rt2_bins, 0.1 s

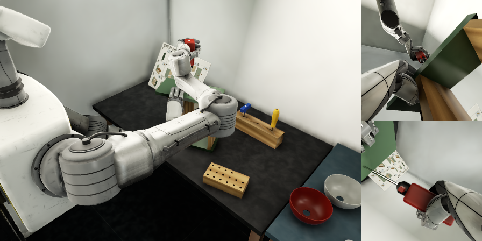R 831 157 1232, 99 -5 -12, 6 100 4, 0, tips 18 43 128, 23 56 131, 6 50 130, -11 56 130. L 746 178 1026, 79 61 6, 5 3 -100, 9, tips 18 -45 132, 28 -70 137, 7 -71 138, -11 -72 132. Base. Camera -47 -615 1736, 56 56 -61, 71 -71 0

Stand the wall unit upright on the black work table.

0 127 128 130 128 128 128 255 128 128 128 128 128 128 128 128 128 128 128 128 128 128 128 128 128 128 255 128 128 128 128 128 128 128 128 128 128 128 128 128 128 128
